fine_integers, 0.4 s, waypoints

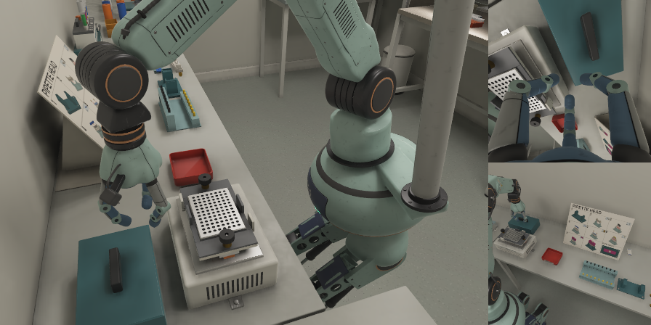R 452 243 151, 1 0 -100, 75 -67 1, 38, tips 0 -27 146, 23 13 146, -23 13 146. Base. Camera 351 721 587, -13 -80 -59, -99 16 0
45206,24350,15052,28633,12804,134,3784,0,-2688,14645,2336,1340,14634,-2335,1347,14638,0,0,0

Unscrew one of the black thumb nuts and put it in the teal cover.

40799,20228,16369,31250,2890,54,3853,0,-2711,14651,2372,1313,14607,-2302,1313,14612,-3,0,0
